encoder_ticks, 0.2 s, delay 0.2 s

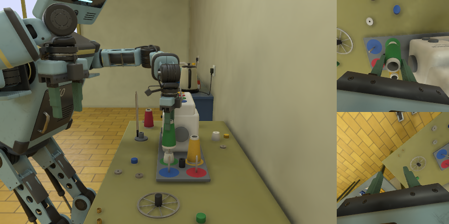R joints 121 75 -70 114 -78 113 -128, 402 -404 344, 0 0 -100, 19 98 0, 56. L joints 119 12 -100 77 -84 82 -118, 551 30 176, 0 0 -100, 4 100 0, 42. Torso joints 415. Base. Camera 798 -966 517, -24 93 -27, 97 25 0
3425,2906,1254,3342,1162,3330,595,56,3408,2183,911,2922,1091,2982,703,42,415,0,0,2048

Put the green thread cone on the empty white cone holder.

3425,2906,1254,3342,1162,3330,595,56,3366,2177,891,2911,1060,2945,702,32,415,0,0,2048
